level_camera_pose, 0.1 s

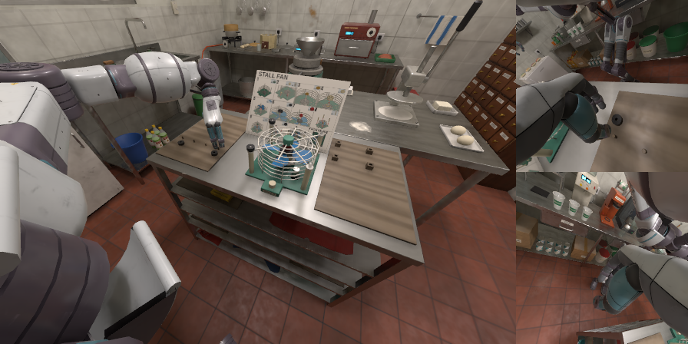R 638 212 -64, 0 100 0, -76 0 -64, 36, tips 21 30 153, 30 86 155, 6 86 155. L -178 417 609, 1 100 0, -34 0 94, 39, tips 21 -28 153, 30 -88 155, 6 -88 154. Base. Head 45 45. Camera 496, 0 70 71, 100 0 0
R659553234500600500424500436036t500500500i500500500m500500500 L456604402501600500466500594039t500500500i500500500m500500500 B500500500 E500500

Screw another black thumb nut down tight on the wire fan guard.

Rt499500500 L455605402501600500466500594039 E499500
